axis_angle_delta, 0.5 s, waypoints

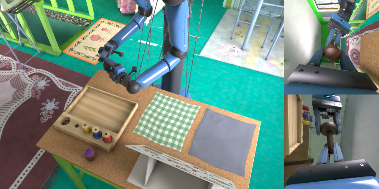R 371 -33 168, 59 73 35, -50 0 86, 17. L 365 26 162, 19 -98 4, 18 0 -98, 54. Base. Camera 665 978 1056, -30 -57 -77, -86 51 -4

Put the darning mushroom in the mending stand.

right position: 0.0 0.0 0.0; gripper: 5.0
left position: 0.0 0.0 0.1; gripper: 4.4
base: 0.0 0.0 0.0
